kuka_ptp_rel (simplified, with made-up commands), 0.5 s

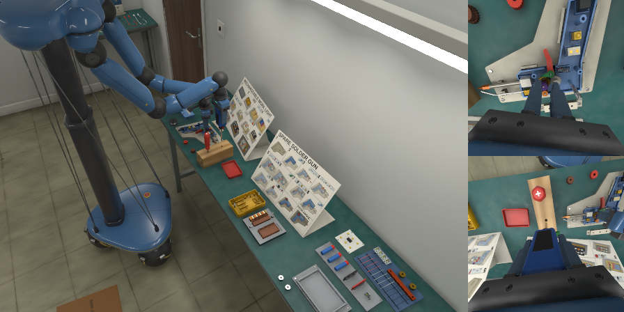R joints -12 28 84 0 -112 -11, 580 -106 258, 0 0 -100, -40 91 0, 46. L joints -14 17 66 0 -83 15, 517 107 63, 0 0 -100, -2 100 0, 20. Torso joints 836. Base. Camera 403 -1487 1289, 13 72 -68, 99 -17 1

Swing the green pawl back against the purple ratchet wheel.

R: PTP_REL {A1 0.01, A2 0.02, A3 -0.05, A4 0.00, A5 0.02, A6 -0.01}
R: GRIP(36.2)
L: PTP_REL {A1 0.40, A2 -2.75, A3 3.83, A4 -0.01, A5 -1.14, A6 -37.94}
